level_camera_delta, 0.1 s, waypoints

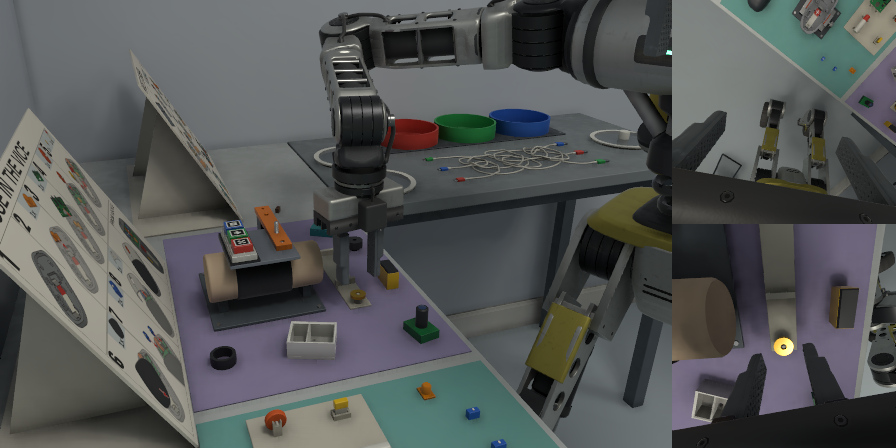R 28 400 745, 0 100 0, 88 0 47, 38. L 285 63 440, 0 100 0, -67 0 74, 110. Base. Camera 454, 0 41 91, 100 1 0

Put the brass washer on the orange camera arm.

R501501501500500500500 L501499500 B499500500
